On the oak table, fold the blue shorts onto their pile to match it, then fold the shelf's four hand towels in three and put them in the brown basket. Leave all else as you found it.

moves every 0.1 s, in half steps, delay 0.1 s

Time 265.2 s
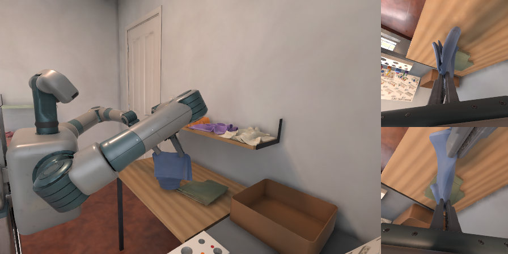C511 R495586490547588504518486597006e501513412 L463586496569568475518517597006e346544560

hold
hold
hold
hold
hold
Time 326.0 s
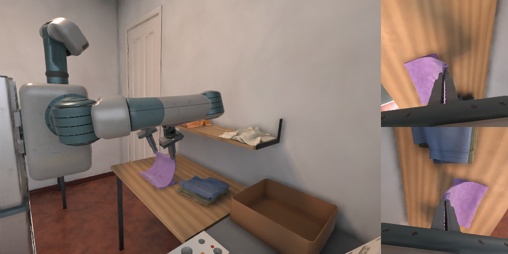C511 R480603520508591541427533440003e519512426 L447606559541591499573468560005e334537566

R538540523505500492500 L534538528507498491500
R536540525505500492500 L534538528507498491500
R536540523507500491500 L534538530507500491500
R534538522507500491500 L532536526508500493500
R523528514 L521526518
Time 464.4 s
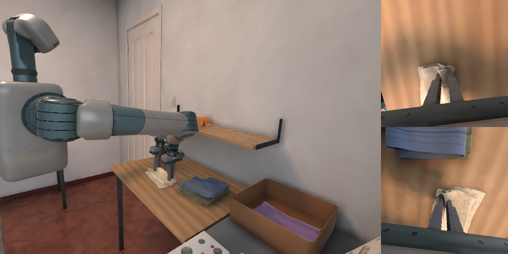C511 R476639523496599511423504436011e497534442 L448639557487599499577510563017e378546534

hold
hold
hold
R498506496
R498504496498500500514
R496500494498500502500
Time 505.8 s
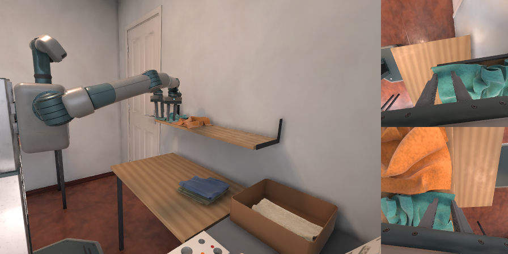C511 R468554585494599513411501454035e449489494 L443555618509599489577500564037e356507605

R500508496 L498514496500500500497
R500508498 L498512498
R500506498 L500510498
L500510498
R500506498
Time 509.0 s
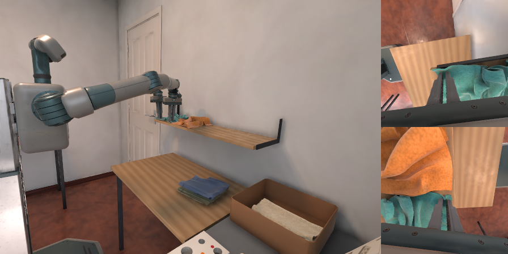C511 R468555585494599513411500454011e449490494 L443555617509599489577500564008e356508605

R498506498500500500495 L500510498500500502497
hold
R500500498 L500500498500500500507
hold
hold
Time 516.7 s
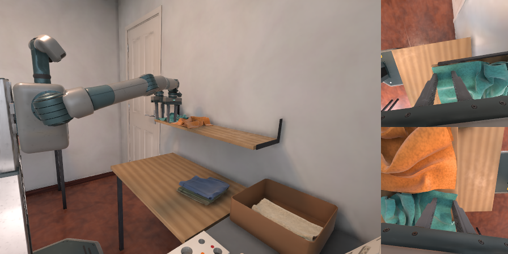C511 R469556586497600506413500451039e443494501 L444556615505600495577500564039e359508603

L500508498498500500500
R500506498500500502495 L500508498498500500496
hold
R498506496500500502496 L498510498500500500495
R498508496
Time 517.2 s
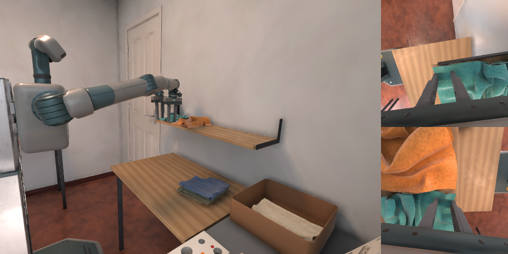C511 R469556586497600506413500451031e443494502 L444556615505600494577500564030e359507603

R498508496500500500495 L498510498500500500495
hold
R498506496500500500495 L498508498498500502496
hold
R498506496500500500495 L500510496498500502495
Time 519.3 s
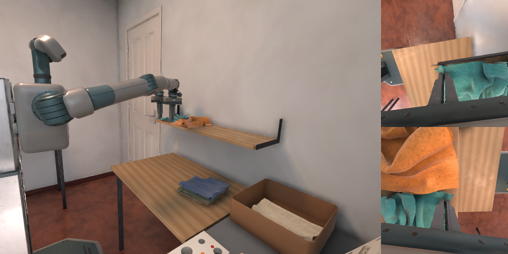C511 R469556586497600506413500451005e443494501 L444556615505600494577500564005e359508603

hold
hold
R496496496500490500500 L492496507
R494482494500482500500 L487484515
R494466494500474500500 L482468521
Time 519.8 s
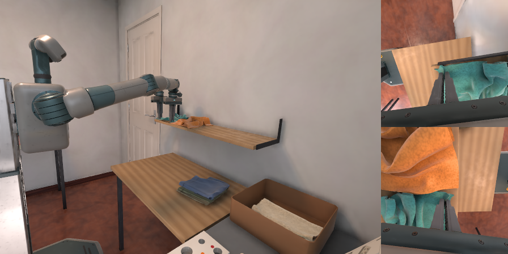C511 R469556586497600506414500450005e443494501 L444555615505600494577500564005e359507603

R491452493502474500500 L479454520502500500500
R489440493504480498500 L479440516504500498500
R489434493506488494500 L479432516508500493500
R491426493507494491500 L479424516509500491500
R492418495509498489500e491450485 L477418516509500489500
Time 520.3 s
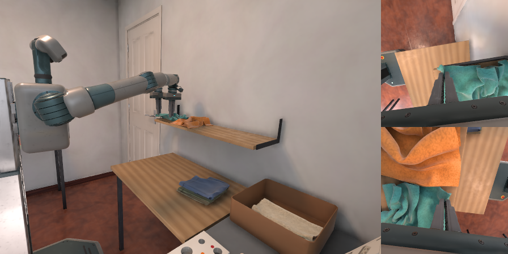C511 R468546586497600507422502437005e442489501 L440546620506600495577498563005e356503604

R490412495509500489500 L477410512509500489500
R487408493509500487500 L477408508509498489500e474450502
R487406489511500487500 L476406502511498489500e470452502
R489406485511500485500 L478406496513500487500
R486406477513500483500 L475404488515500485500
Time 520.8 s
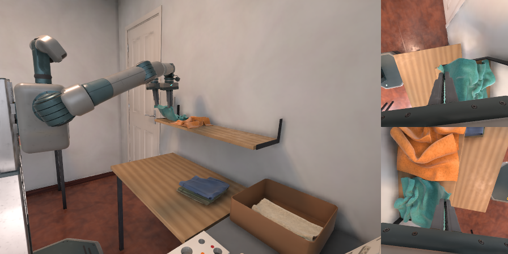C511 R465528586504599514424512437004e441477495 L436528622514599502577488563005e349493606

R482406471513500481500 L472404480517500483500
R475404464515502481500e499428436 L466402474517498483500
R473402458515502481500e495428432 L464402469517500483500
R473404454515502481500e493430430 L463404467515500483500
R474408450515502481500e491436430 L463406463515500483500e454458501
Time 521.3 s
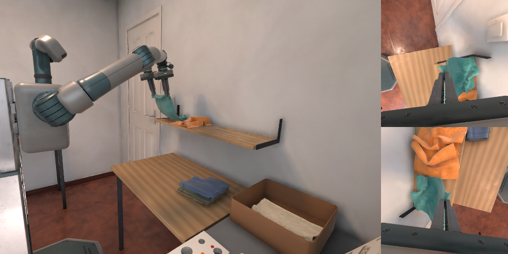C511 R460508582517596524426528439004e441461482 L431509618526596513574472561005e338485609

R474408444513502481500e491438426 L463406457515498483500e445442494
R473406434513502481500e488438421 L462406447517498483500e447438490
R473406426513502481500e490442415 L463406437517498483500e455442487
R478414419513502483500e491448410 L469414430515500483500
R492436422511502485500 L483434433513500485500
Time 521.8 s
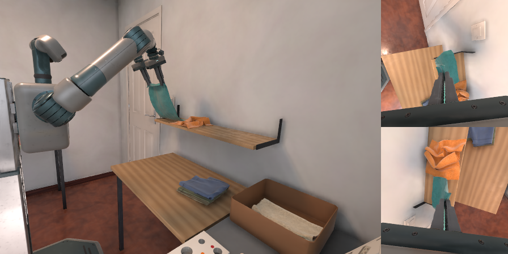C511 R454489571529589535431545443004e438447464 L424489608539589523569456557005e327474608

R509464429509502487500 L500464440511498489500
R528506438 L520504446506498496500
R542542441500502498500 L532540449502498500500
R550576444496502502500e548530450 L541574451498500504500
R554594446494502504500e551536456 L543592455498500506500
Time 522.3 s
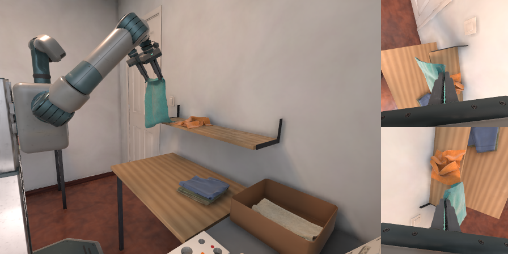C511 R454483558536584541435553446004e441443448 L424483595545585528566447554005e328470606

R549600454494502504500e548540468 L539598463496498506500
R542594465494502502500e545540479 L534594473
R538588475494502502500e539540491 L529588484498498504500
R535584481494502502500e536538497 L525584490498500504500
R535582487e532538502 L526582496498500504500
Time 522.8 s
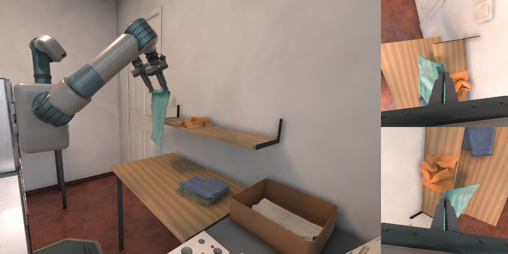C511 R463502551533586538433550445004e451450440 L433503587542587526567451555005e336477606

R535582489496502502500e530538504 L526580498496500504500
R535580491496502502500 L528578500498498504500
R536578493494502502500 L528576502498498504500
R534578496 L526578504498498504500e526538502
R534578500496502502500 L527576508498498504500
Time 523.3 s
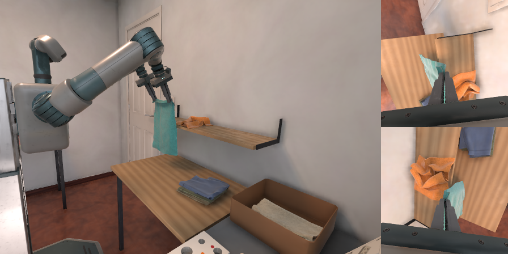C511 R470519550530588536432547444004e457458440 L440519586540588524569454556005e341486608

R534576502496502502500 L525576512498498504500
R532572504496502502500e522538522 L525572512498500504500
R524552502 L517552511
hold
hold
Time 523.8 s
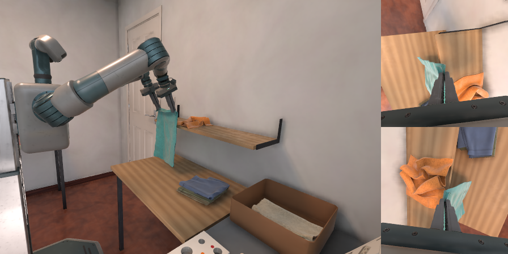C511 R476534551528589535431544443004e462465443 L446534588538590522570456557005e345493608

hold
hold
hold
hold
hold
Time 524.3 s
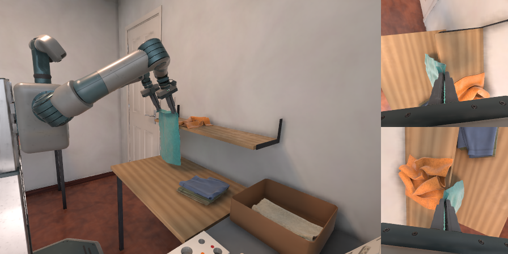C511 R476535551529589535431544443004e462465443 L446535588538590522570456557005e346494608

hold
hold
hold
hold
hold
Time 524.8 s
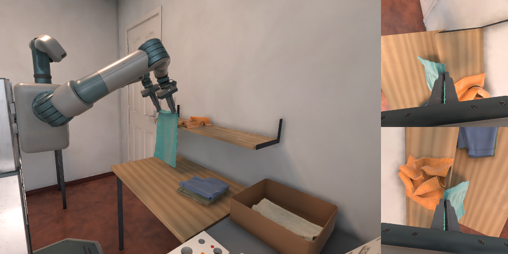C511 R477535551529589535431544443004e462466443 L447535588538590522570456557005e346494608

hold
hold
hold
hold
hold
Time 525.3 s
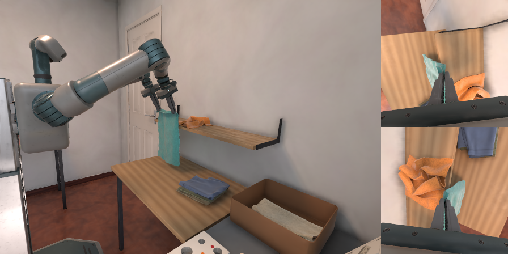C511 R477535551529589535431544443004e462466443 L447535588538590522570456557005e346494608

hold
hold
hold
hold
hold
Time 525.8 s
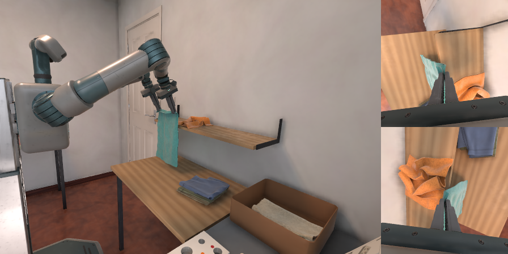C511 R477535551529589535431544443004e462466443 L447535588538590522570456557005e346494608

hold
hold
hold
hold
hold
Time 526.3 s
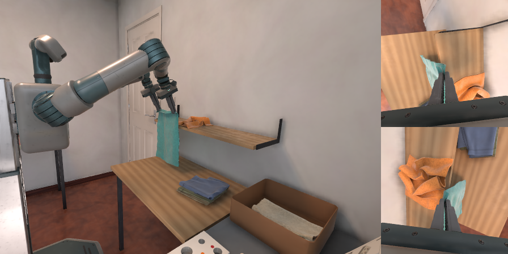C511 R477535551529589535431544443004e462466443 L447535588538590522570456557005e346494608

hold
hold
hold
hold
hold
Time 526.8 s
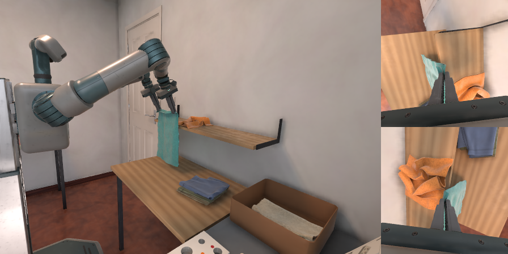C511 R477535551529589535431544443004e462466443 L447535588538590522570456557005e346494608

hold
hold
hold
hold
hold
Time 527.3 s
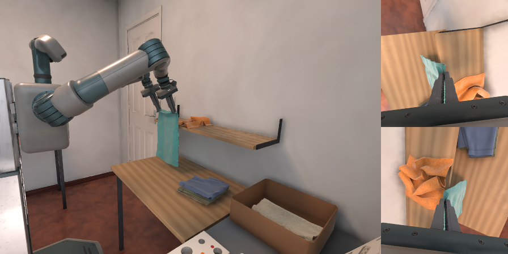C511 R477535551529589535431544443004e462466443 L447535588538590522570456557005e346494608

hold
hold
hold
hold
hold
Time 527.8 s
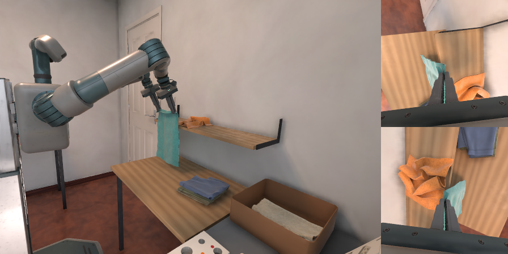C511 R477535551529589535431544443004e462466443 L447535588538590522570456557005e346494608

hold
hold
hold
R510522503496502500500 L503522508500498502500
R515544509494502500500 L511542511
R517560511 L513558511500496504500
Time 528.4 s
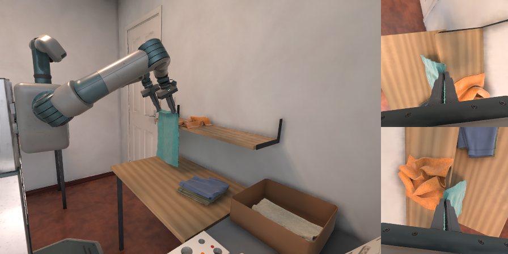C511 R477536551528589535431544443004e462466443 L447536588538590522570456557005e346495608

R510562505494502500500 L509560507
R495556492e507520516 L494554494500498502500
R481548481e504512506 L479548484
R468540470498500500500e504506496 L464542473498500502500
R461536463496500502500 L455538467496500504500
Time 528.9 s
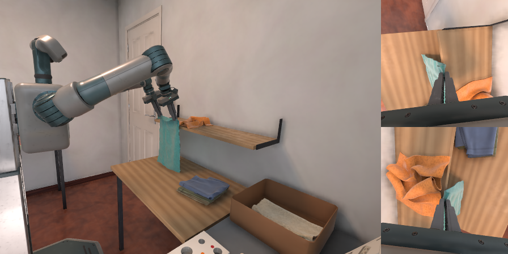C511 R478548552528591532430542442004e464470447 L448548588537590522570457558005e347501609

R457534459494500504500 L451534463496500506500
R455532457492502507500 L451532461495500508500e487508509
R453528457492502507500 L449528462495498508500
R451526455492502507500 L449524460495498508500
R451526455493500509500 L447524460493500509500
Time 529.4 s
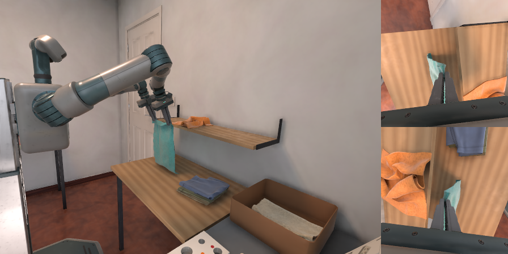C511 R469554545526592530429539441004e465470443 L439555581534592520571461559005e344503611

R453528457493500509500e504504494 L449526460493500509500
R457530459491500509500 L451530461493500511500
R457534459491502509500 L453534463493500511500
R457538461491502511500 L455538463491500511500
R457540461491502511500 L455540463491500511500
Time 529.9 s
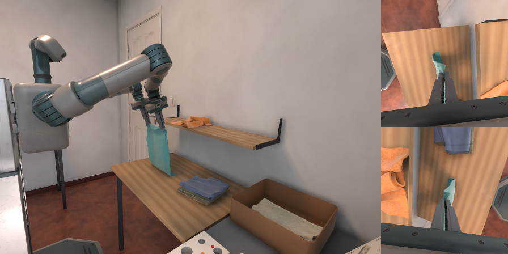C511 R459560537521595525427532439004e466471441 L429560573529594516573468561005e342505613

R457542461489500511500 L455542465491498513500
R459544461489500511500e507516508 L455542465491500513500
R459546463489500511500 L455544467491500513500
R459546465491502511500 L455546465491500513500
R459546465491502511500 L457546467491500511500
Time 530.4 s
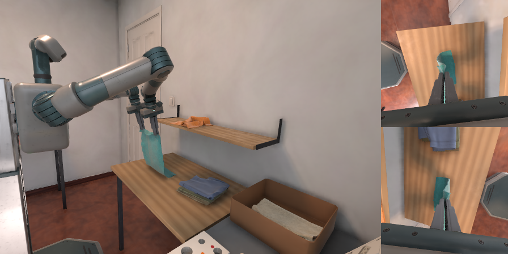C511 R451569530513597520425523438004e467474441 L421569565522597510575477562004e341510614

R461546463491500511500 L457548467491500511500
R461548463489500511500 L459548467491500513500
R461548465487500513500 L459546467489500515500
R461548465485500515500e509526517 L459548467489500517500
R463548465485502515500 L457548467487500517500
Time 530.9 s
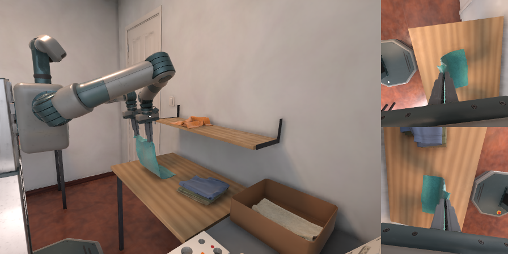C511 R442579523506599513424513437004e469478442 L412579559514599503576487564004e341517614

R463548465485502515500 L457548467487500517500
R461550465485500515500 L458548469485500517500e500530500
R461550467485500515500 L460548469485500517500e502534498
R463552467485500517500 L462550469485500517500e502538498
R465550466485500517500 L462552471487500517500
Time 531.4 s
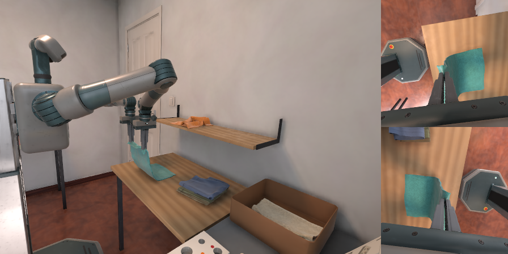C511 R435589516495600504423498436004e471484445 L405589552503600494577502564004e341523615

R466548468485500515500 L464548473487500517500
R476534476 L472534480
R485520485494502504500
L492506495
hold
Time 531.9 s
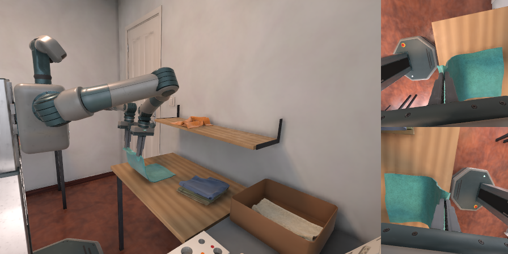C511 R429597512486599496424487437004e473491447 L399597548494599486576513564004e341530615

hold
R500500498498500500500
hold
hold
R500500496
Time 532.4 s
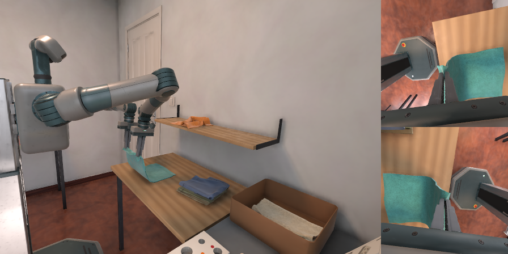C511 R429597512485599496423486437004e473492447 L399598547494599486576514564004e341530615

hold
R491512489496500502500 L487510491498500502500
R474530474494500504500e505518510 L472528476494500506500
R463546465493500509500e507530514 L461544467493500509500
R459552461491500509500 L457552463491500511500
R463552465491500511500 L461552467491500511500
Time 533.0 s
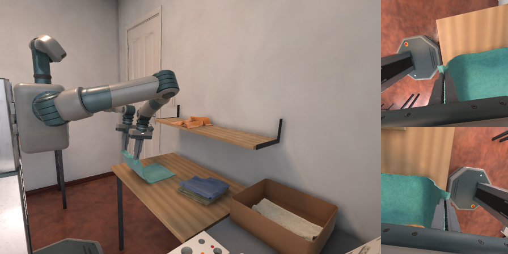C511 R425602508482598494424482437004e474494448 L395602544491598484576517563004e341533614

R470552470491500511500 L468552472491500511500
R478548476491500511500 L476548478491500511500
R483546481491500509500 L481546483493500511500
R489544487491500509500 L487542487493500511500
R491542491 L489540493
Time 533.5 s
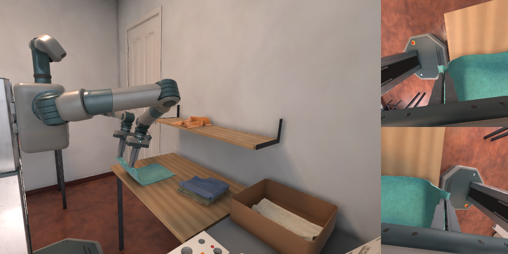C511 R419612503475596488426473439004e475502450 L390613539484596478574527562004e340541613

R502538500498500502500 L500538500498500502500
R513536509504500496500e506540500 L513536511504500496500
R528534520507500489500e506540498 L526534522507500491500
R540534529509500487500 L536532531511500487500
R549532537511502485500 L543532539511500487500
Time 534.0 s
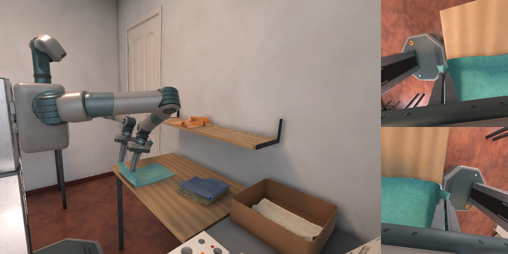C511 R422620505476596489426475438004e476510451 L392620541485597478574525562004e340546612

R549532539511500485500 L547530541513500487500
R547532539511500485500 L545532541513500487500
R545532535511500485500 L543532537513500487500
R543534533511500485500 L539534535511500487500
R540536531511500485500 L537534533511502487500
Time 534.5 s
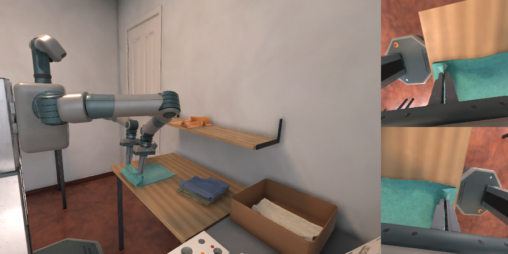C511 R432627513485599497424487437004e476514452 L402627549494599486576513564004e341547611

R538536531511500485500e500536506 L537536533511500487500
R538536529511502487500e502546498 L537538533511500485500
R532532524509502489500 L530532526511500489500e506510496
L517520515e506506498
L507506508504500496500
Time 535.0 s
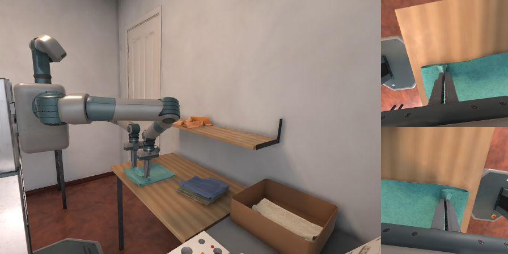C511 R439634519493600504423497436004e476521453 L409634555503600493577502564004e341550611

hold
R500500498500500498500
hold
R500500498500500498513 L498500498502500500513
hold
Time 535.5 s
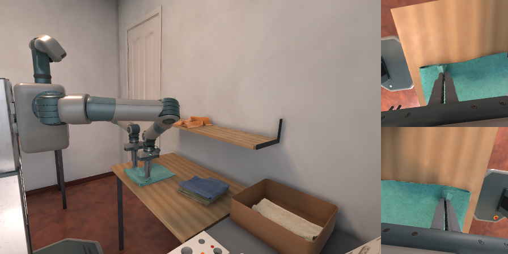C511 R440635520495600505423499436004e476522453 L410635556504600494577501564004e341550611

R500498500500500498528 L498500498502502500522
R500498502502500498500 L500498498
R500498502502500498520 L500498498500502500520
R498496500 L500496498
R498496500500500498515 L500496498500500500515
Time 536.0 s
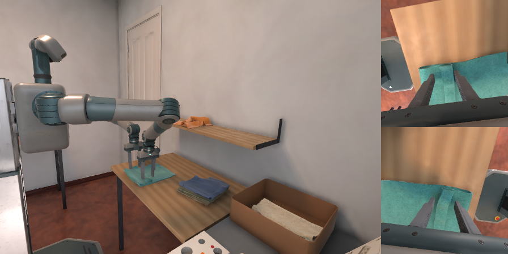C511 R440635520496600505423500436055e476522453 L410635556504600495577500564055e342550610

R498494500 L500494500
R500492500 L500492500
R500490500 L500490500
R500488500 L500488500
L500490500
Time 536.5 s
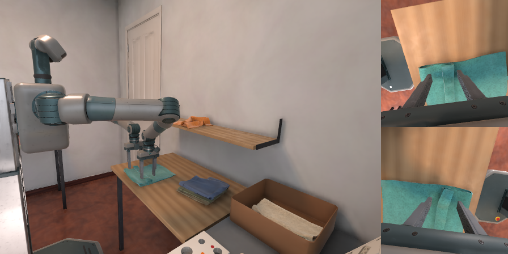C511 R440634520497600505423501436070e476521453 L411634556504600495577500564070e342550610

hold
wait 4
R498498500 L498498500
R500498502
hold
hold
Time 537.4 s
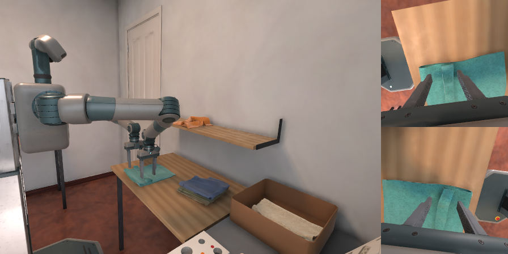C511 R441633521497600505423501436070e476520453 L411633556504600495577500564070e342549611

hold
R500508500 L504510498
R502518500502500502500 L510520497
R504526502 L510528497
R506524504 L510526501
R506518506 L508518503
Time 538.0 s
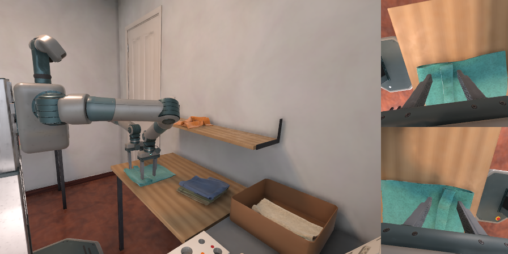C511 R441636521496600506423500436070e476523453 L412636556504600495577500563070e343551610

R507510508 L511510507
R513504511 L515504511
R517500515 L517500515
R521500518 L521500518
R524498520500500500497 L524498520500500498497
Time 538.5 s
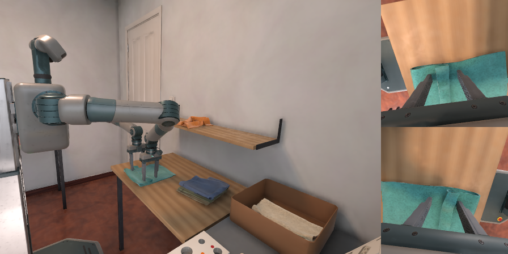C511 R444638523495600506423500436070e476525454 L415638558504600495577500564070e344552609

R524498520 L524498520
R524498520 L524498520
R524498520 L526498522
R528498522500500500494 L526498522502500500494
R526498522 L526498522
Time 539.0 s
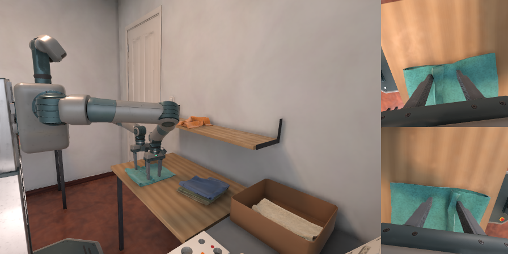C511 R449638527495600506423500436067e476525456 L420639562504600494577500563067e345552608

R521498518500500500496e495502514 L521498518500500500496
R513496513 L515496513
R506492506500500500495 L506492506498500502495
R500484500498500502500 L500484498498500502500
R496476496496500504500 L496476496496500504500
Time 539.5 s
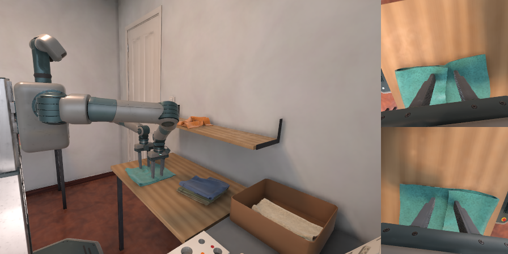C511 R453638531495600505423499436052e475525458 L424638566504600494577501563052e348551607

R496478496 L494478496
R496486496
hold
L498498498
hold
